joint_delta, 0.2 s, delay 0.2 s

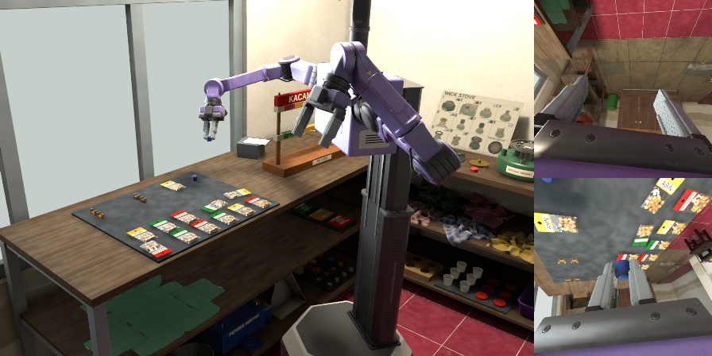R joints 104 87 63 93 103 75 95, 485 -419 992, 21 53 -82, -86 50 10, 21. L joints 155 106 72 132 -33 -150 104, 356 445 1245, 47 17 -87, -34 94 0, 94. Torso joints 826. Base. Camera 767 1591 1621, -24 -90 -37, -97 25 1

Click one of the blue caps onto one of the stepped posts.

R536646621662318777357479 L500501500501499500499500 B500500500
